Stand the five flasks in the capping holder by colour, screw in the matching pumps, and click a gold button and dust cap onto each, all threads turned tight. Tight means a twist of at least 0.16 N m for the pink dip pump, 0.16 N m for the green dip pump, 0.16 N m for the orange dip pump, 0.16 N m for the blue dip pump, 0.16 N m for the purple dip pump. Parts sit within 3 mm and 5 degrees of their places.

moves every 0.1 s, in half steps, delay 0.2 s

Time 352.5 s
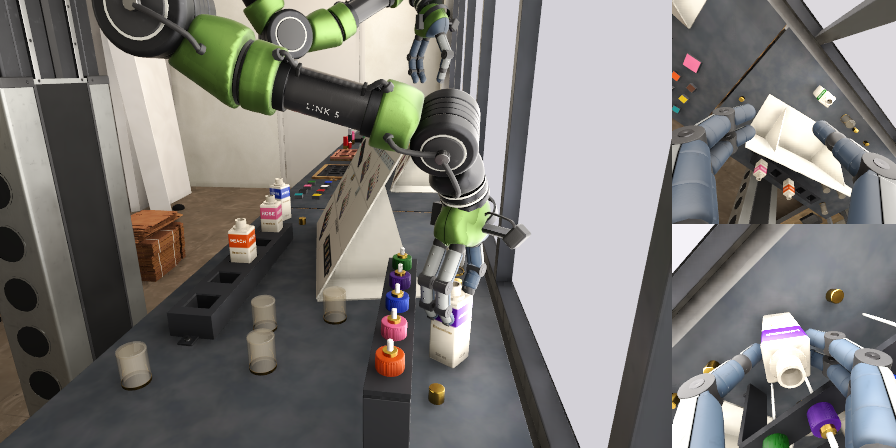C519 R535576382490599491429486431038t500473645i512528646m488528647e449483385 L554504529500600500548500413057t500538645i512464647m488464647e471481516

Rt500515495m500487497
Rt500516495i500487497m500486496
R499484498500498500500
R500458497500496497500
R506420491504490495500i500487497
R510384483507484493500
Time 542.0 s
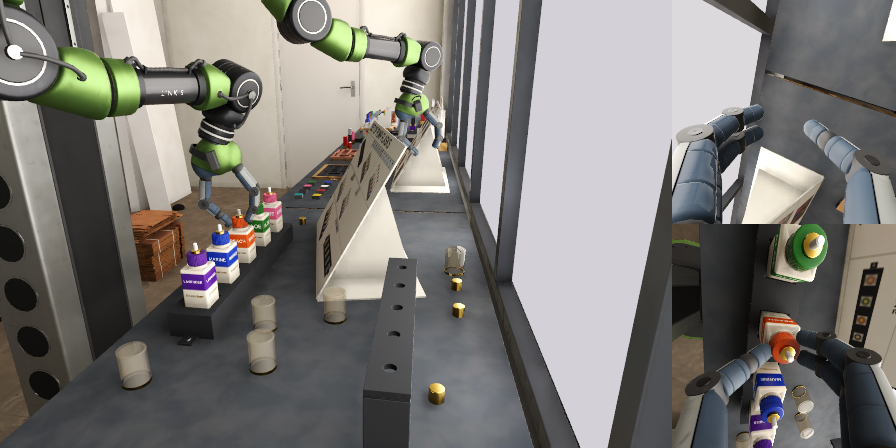C519 R451564452524597503596476511022t500480645i512519647m488519647e401494385 L559550559534594493406534501040t500529646i512472647m488472647e481472525

hold
Rt500522490
R500498500500516500500
R498498501500542500500
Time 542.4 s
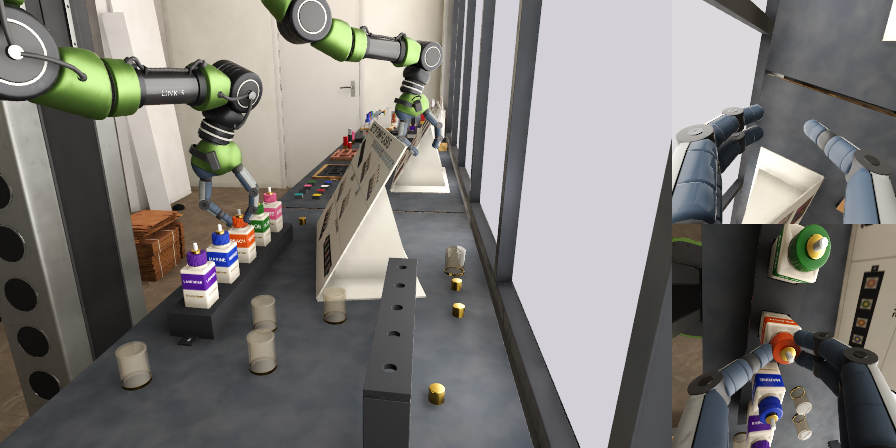C519 R451564452524597503596476511019t500482644i512518646m488518646e401494385 L559550559534594493406534501040t500529646i512472647m488472647e481472525

R500500503500578500500
R498500504500610497500
R498500504502618499500
R498500504502604499500
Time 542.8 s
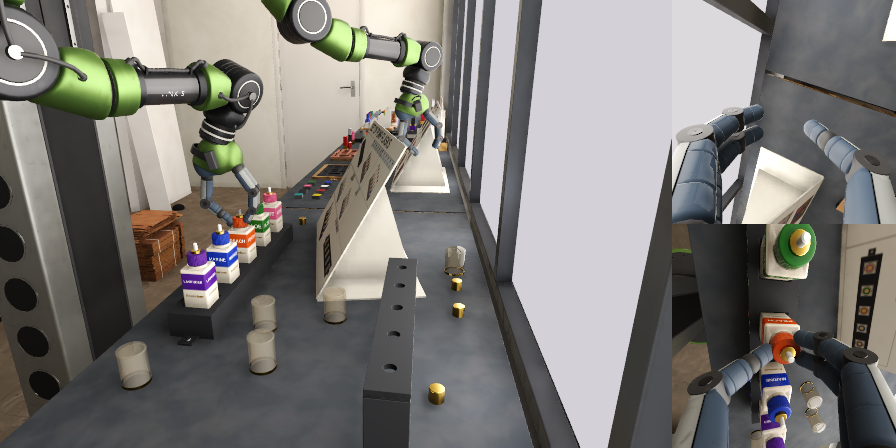C519 R451564453523597494594476476019t500482644i512518646m488518646e401494385 L559550559534594493406534501040t500529646i512472647m488472647e481472525

R500500503500586500500
R500500500500574500500
R500500500502570499500
R500500500502570499500
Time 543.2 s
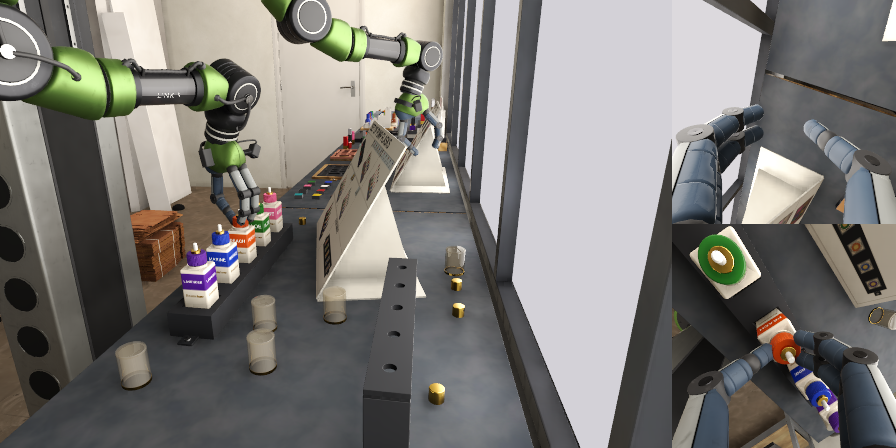C519 R451564453516597482567476430018t500482644i512518646m488518646e400494384 L559550559534594493406534501040t500529646i512472647m488472647e481472525

R500500500502570499500
R500500500500570500500
R502500499499570498500
R502500499499570498500
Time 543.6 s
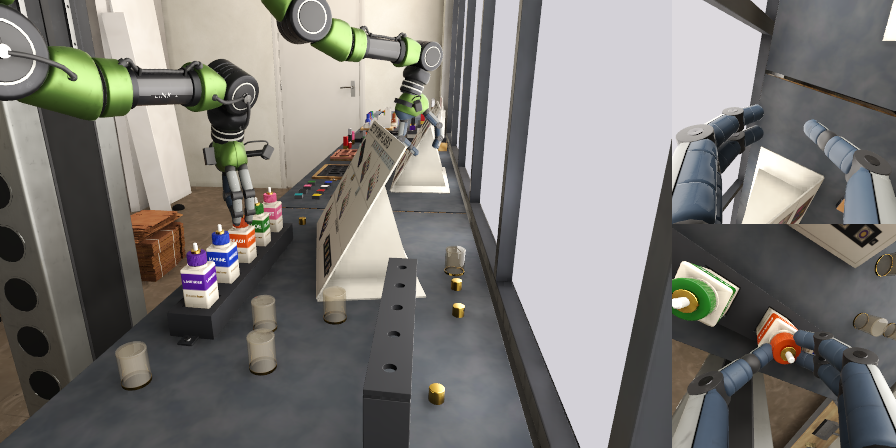C519 R451564453509597478538476411018t500482644i512518646m488518646e399494383 L559550559534594493406534501040t500529646i512472647m488472647e481472525

R502500499500570497500
R502500499502570499500
R502500499502570499500
R502500499500570500500
